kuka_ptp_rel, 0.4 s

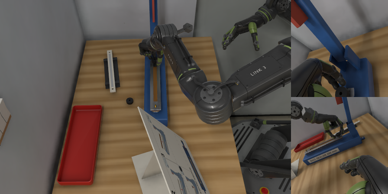R joints 1 15 -33 135 43 -68 54, 276 78 132, -34 81 -47, 94 34 -10, 96, tips 15 -12 123, 21 106 124, 4 106 125, -13 107 122, -28 104 102. L joints 55 62 -59 100 67 -56 14, 525 293 93, 0 -1 -100, -93 38 0, 32, tips 15 -22 124, 24 -68 126, 6 -69 125, -10 -40 66, -22 -39 60. Torso joints 433. Base. Camera 25 915 839, 42 -47 -78, -78 -63 -5

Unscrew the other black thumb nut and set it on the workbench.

R: PTP_REL {A1 0.00, A2 -0.03, A3 -0.03, A4 0.01, A5 -0.06, A6 -0.02, A7 0.01}
L: PTP_REL {A1 -0.09, A2 0.10, A3 0.01, A4 -0.05, A5 0.09, A6 0.14, A7 -0.14}
L: GRIP(19.2)
L: SET_thumb({thumb_x 0.1, thumb_y -4.2, thumb_z 0.1})
L: SET_index({index_x 0.1, index_y 2.8, index_z 0.2})
L: SET_middle({middle_x 0.0, middle_y 5.9, middle_z 0.1})
